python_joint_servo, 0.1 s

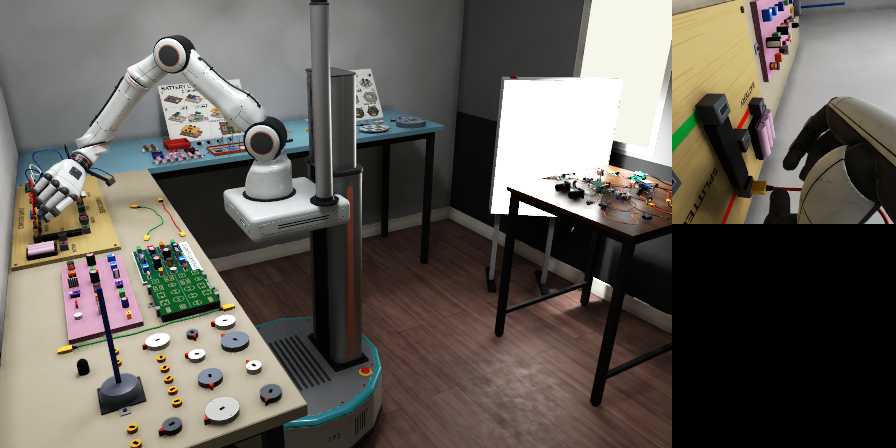R joints 32 39 99 -79 -77 11, 717 -137 926, 77 10 -63, -2 99 12, 14, tips 24 42 155, 24 92 157, 9 62 105, -14 57 93, -30 56 85. Torso joints 529. Base. Camera 606 1560 1516, -41 -82 -39, -89 45 -2
arm.servo_j([0.556, 0.680, 1.721, -1.386, -1.340, 0.185])
arm.gripper.move(0.014)
arm.move_thumb(0.024, 0.042, 0.155)
arm.move_index(0.024, 0.092, 0.157)
arm.move_middle(0.009, 0.062, 0.105)
arm.move_ring(-0.014, 0.057, 0.093)
arm.move_little(-0.030, 0.056, 0.085)
torso.move(0.529)
base.move(0.000, 0.000, 0.000)

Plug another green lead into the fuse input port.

arm.servo_j([0.567, 0.592, 1.833, -1.361, -1.279, 0.249])
arm.gripper.move(0.013)
arm.move_ring(-0.014, 0.057, 0.094)
arm.move_little(-0.030, 0.056, 0.084)
